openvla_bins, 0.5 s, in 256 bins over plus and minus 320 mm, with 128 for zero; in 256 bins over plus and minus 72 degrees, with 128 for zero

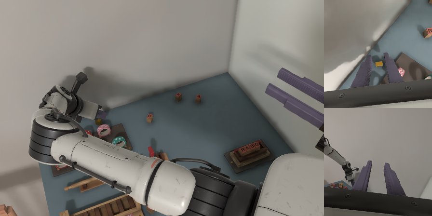R 225 -48 689, -77 -54 34, 63 -71 31, 32. L -218 19 1209, 25 16 95, 92 26 -29, 32. Camera 938, -4 -68 -73

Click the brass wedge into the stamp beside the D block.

128 128 128 128 128 128 66 128 132 132 128 127 127 63
